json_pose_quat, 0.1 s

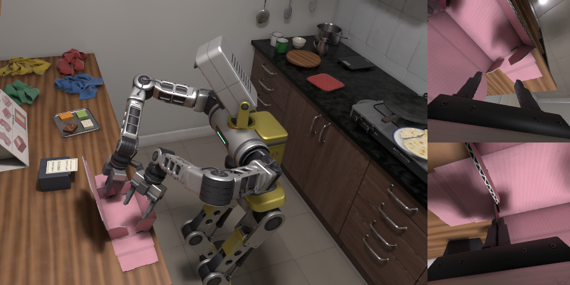R 530 -93 48, 41 1 -91, -3 100 0, 2. L 460 113 132, 49 11 -87, -58 78 -23, 71. Base. Camera 637 1042 1141, -34 -72 -60, -93 37 8
{"right": {"position": [0.530, -0.093, 0.048], "rotation": [0.212, -0.017, 0.977, 0.002], "gripper": 0.002}, "left": {"position": [0.460, 0.113, 0.132], "rotation": [0.257, -0.329, 0.908, -0.035], "gripper": 0.071}, "base": [0.000, 0.000, 0.000]}

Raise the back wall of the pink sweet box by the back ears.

{"right": {"position": [0.523, -0.092, 0.044], "rotation": [0.273, -0.014, 0.962, 0.005], "gripper": 0.000}, "left": {"position": [0.445, 0.112, 0.136], "rotation": [0.187, -0.511, 0.837, -0.059], "gripper": 0.091}}
